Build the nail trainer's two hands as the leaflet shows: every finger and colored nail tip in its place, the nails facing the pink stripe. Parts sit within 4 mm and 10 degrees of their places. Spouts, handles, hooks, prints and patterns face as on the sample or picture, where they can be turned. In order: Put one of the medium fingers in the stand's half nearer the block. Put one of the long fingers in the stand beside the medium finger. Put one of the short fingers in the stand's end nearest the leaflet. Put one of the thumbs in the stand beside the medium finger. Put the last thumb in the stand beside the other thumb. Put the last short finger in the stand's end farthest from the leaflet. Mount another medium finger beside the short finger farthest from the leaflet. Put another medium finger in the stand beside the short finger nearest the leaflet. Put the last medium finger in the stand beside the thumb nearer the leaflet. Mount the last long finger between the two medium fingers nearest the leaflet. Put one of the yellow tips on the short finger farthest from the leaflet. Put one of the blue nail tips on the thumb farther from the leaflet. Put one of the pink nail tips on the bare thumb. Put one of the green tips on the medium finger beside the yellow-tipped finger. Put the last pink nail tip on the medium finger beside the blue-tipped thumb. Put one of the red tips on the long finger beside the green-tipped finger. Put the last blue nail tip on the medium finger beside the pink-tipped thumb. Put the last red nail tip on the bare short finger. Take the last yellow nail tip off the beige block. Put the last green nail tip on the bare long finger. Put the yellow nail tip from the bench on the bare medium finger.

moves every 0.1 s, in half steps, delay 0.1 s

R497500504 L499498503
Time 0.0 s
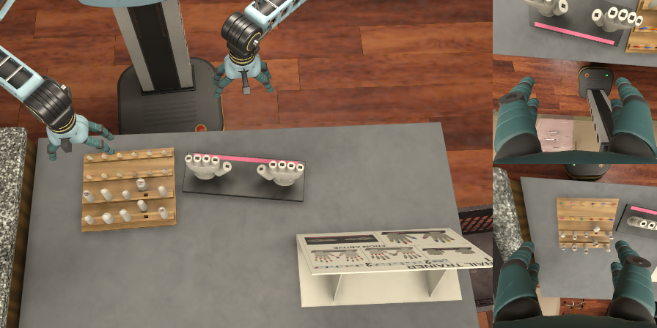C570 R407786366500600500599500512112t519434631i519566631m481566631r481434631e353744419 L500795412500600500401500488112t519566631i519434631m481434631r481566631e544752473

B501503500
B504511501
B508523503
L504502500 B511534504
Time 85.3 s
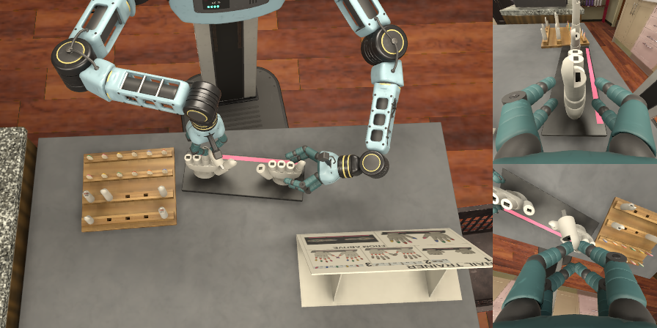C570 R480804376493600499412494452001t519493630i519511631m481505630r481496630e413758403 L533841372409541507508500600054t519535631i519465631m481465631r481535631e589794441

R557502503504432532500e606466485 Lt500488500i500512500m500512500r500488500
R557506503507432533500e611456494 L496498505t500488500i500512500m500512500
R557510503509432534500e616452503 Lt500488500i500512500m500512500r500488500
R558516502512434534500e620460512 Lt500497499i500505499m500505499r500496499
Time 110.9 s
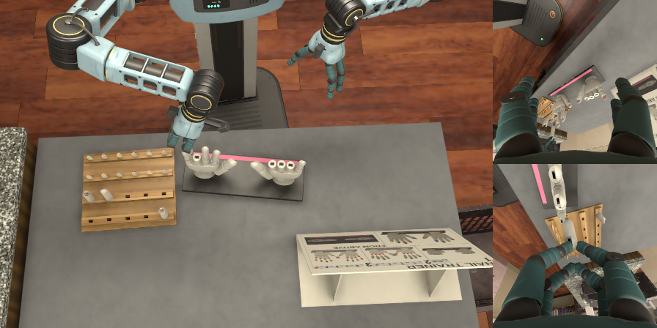C570 R463801377464593489488484402000t519493630i519509631m481505630r481495630e411743407 L545793418481597481571500430112t518566631i519434631m481434631r481566631e615764469

R506544506
R500530504
R499516503
hold
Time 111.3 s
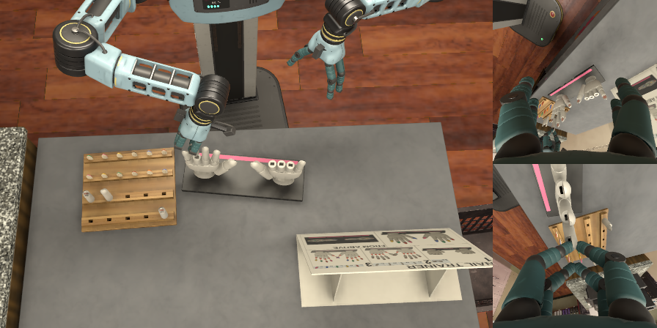C570 R464808377464593490487484402000t519493630i519509631m481505630r481495630e412745406 L545793418481597481571500430112t518566631i519434631m481434631r481566631e615764469

hold
hold
hold
hold
Rt500526484i500460468
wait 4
R496500502
hold
hold
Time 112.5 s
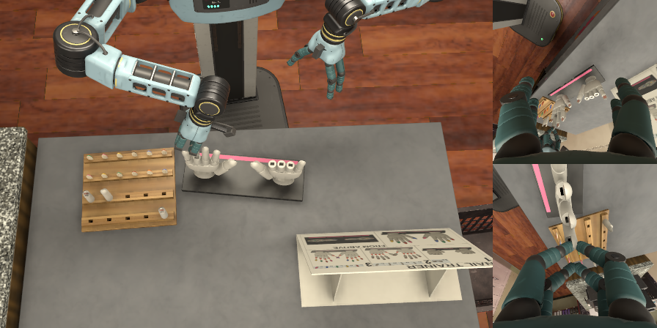C570 R464808377464593490487484402000t519492630i519508631m481505630r481495630e412746406 L545793418481596481571500430112t518566631i519434631m481434631r481566631e615764469

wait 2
R498502501499500498500
R498506501499502498500
R496510502
R496512502
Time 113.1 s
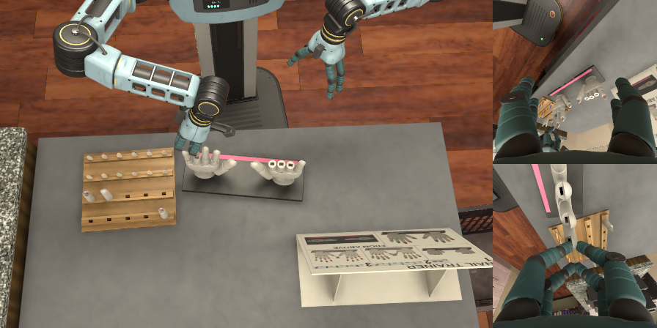C570 R464809377465593490486484402000t519492630i519508631m481505630r481495630e411746406 L545793418481596481571500430112t518566631i519434631m481434631r481566631e615764469

R498514501
R498516501
hold
R499510503
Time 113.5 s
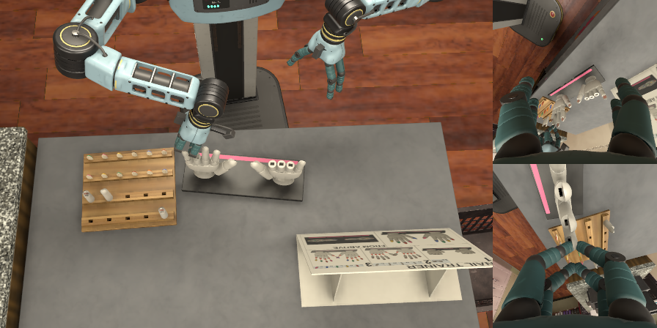C570 R464811377465593489486483402000t519493630i519509631m481505630r481495630e411747405 L545793418481596481571500430112t518566631i519434631m481434631r481566631e615764469

hold
hold
hold
R496512502
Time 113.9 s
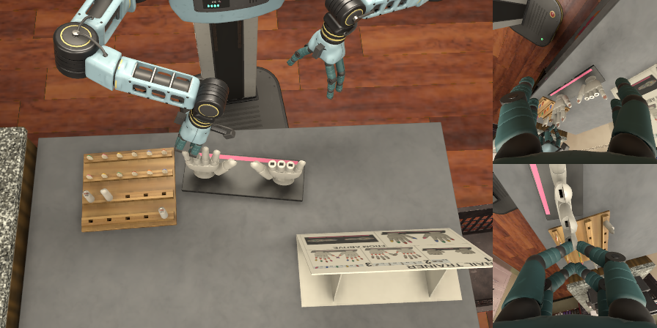C570 R464811377465593489485483402000t518493630i519509631m481505630r481495630e411747405 L545793418481596481571500430112t518566631i519434631m481434631r481566631e615764469

R496518502
R496524502
R498528501
R498532501
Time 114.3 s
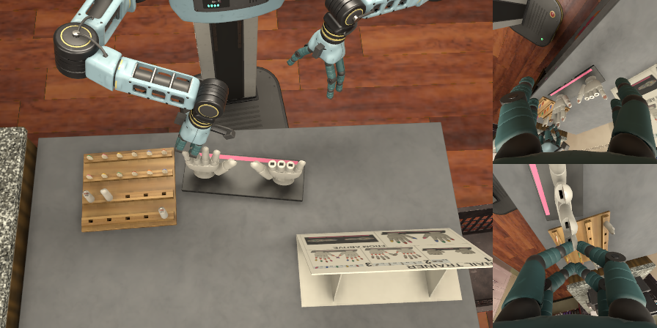C570 R464812377465593489485483403000t518493630i519509631m481505630r481495630e411748405 L545793419481596481571500430112t518566631i519434631m481434631r481566631e615764469

R498536501
R496538502
R496538502
R495534503
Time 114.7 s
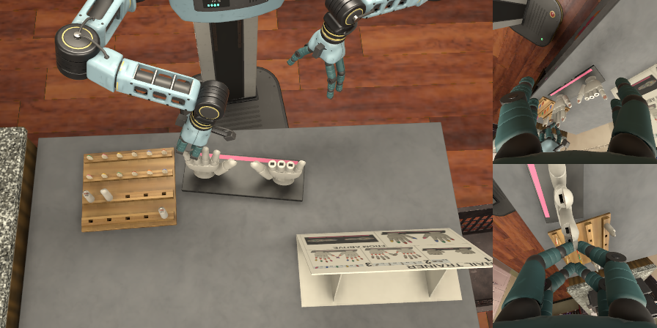C570 R465815377466593488485483403000t518494629i519510631m481505630r481495630e412749405 L545793418481596481571500430112t518566631i519434631m481434631r481566631e615764469

hold
hold
R496526500
hold
hold
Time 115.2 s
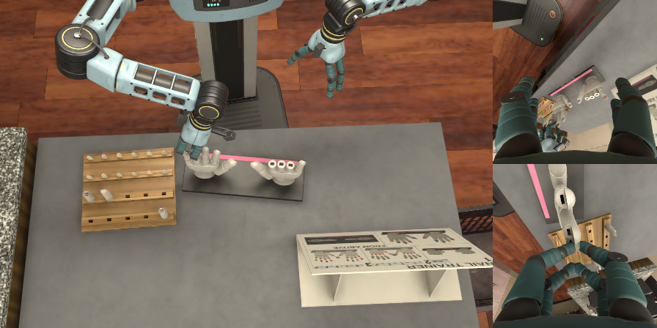C570 R465815378466593488485482403000t518495628i519511631m481505630r481495630e411749405 L545793419481596481571500430112t518566631i519434631m481434631r481566631e615764469

R498512501t500512493i500475487m500479487r500521487
R498502501t500499500i500499500m500499500r500499500
R498500501t500498500i500502500m500502500r500498500
R497498499t500496501i500504500m500504500r500496500
R497496499t500492501i500505499m500509500r500492500
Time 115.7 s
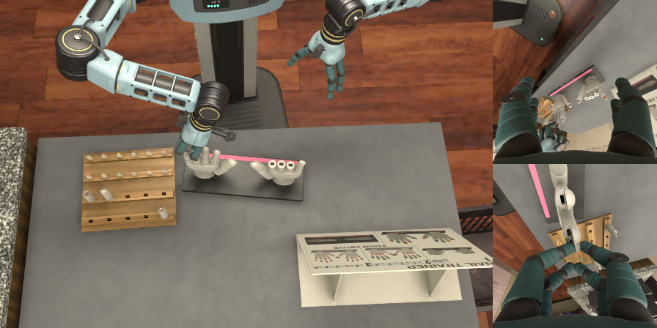C570 R465815377465593489486483402005t518493628i519515632m481507630r481492631e412749405 L545793418481597482571500430112t518566631i519434631m481434631r481566631e615764469

R497492499t501489502r500492500
R496480500t501487503i500501499m500507500
R493466499t501488504m500504501r500496501
R475456496t500495502i500499500e482478512
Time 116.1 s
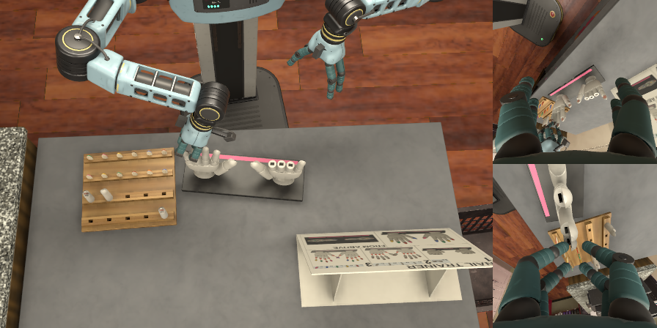C570 R464812377465593490486484402021t519480631i519518631m481515630r481485631e412748405 L545793418481596481571500430112t518566631i519434631m481434631r481566631e615764469

R453456489503498501500t500502500
R415470478508494502500m500501500r500499500
R384488468514490504500t500505500i500498501m500499500r500501500
R363508461516486505500t500504499i500494499m500493498r500507498
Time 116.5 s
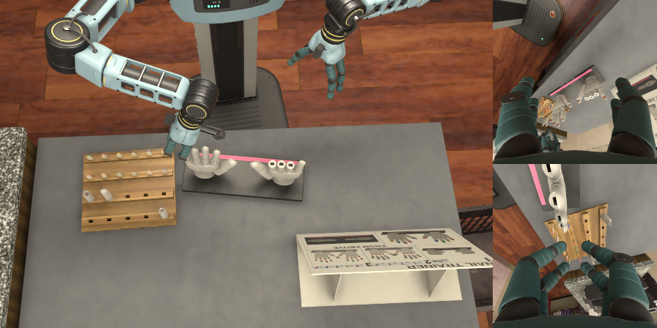C570 R454807374464593492488487402018t519482631i519517631m481516631r481484631e403746409 L545793418481596481571500430112t518566631i519434631m481434631r481566631e615764469

R353520457519484506500t500502500i500499500m500499500r500501500
R352530455519484506500
R352538455519484506500e443524533
R355544456519484506500
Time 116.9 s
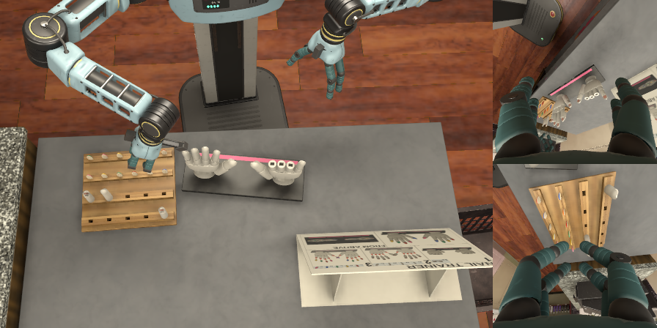C570 R430811367463593499497497400015t519484631i519515631m481515631r481485631e391750415 L545793418481596481571500430112t518566631i519434631m481434631r481566631e615764469

R356550458521484505500
R359554459521484505500
R362558460519484506500
R378556464516486505500
